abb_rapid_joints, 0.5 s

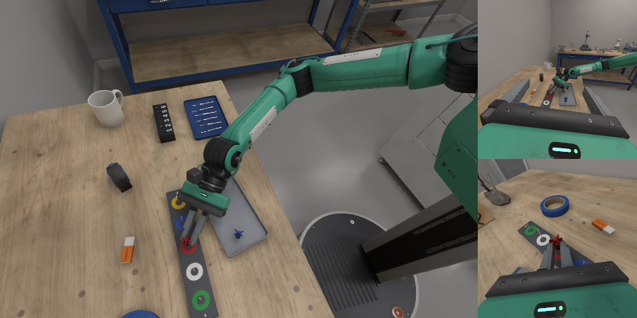R joints 50 39 -62 90 -102 32 -20, 715 -99 56, 51 70 -50, 81 -59 0, 12. L joints 32 24 4 112 97 -80 137, 578 191 323, 28 -95 -10, -95 -27 -16, 110. Torso joints 653. Camera 673 82 625, -17 -54 -82, -97 22 6
T_ROB_R: MoveAbsJ [50.5,38.9,-61.6,90.3,-102.2,32.2,-20.4], vmax, fine, tool0;
T_ROB_R: g_MoveTo 12.3;
T_ROB_L: MoveAbsJ [31.6,23.7,4.4,111.6,96.6,-80.4,136.8], vmax, fine, tool0;
T_ROB_L: g_MoveTo 110.0;
Set_torso [652.8];

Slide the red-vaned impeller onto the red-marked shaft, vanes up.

T_ROB_R: MoveAbsJ [49.5,38.4,-61.8,89.2,-101.8,31.3,-21.9], vmax, fine, tool0;
T_ROB_R: g_MoveTo 7.6;
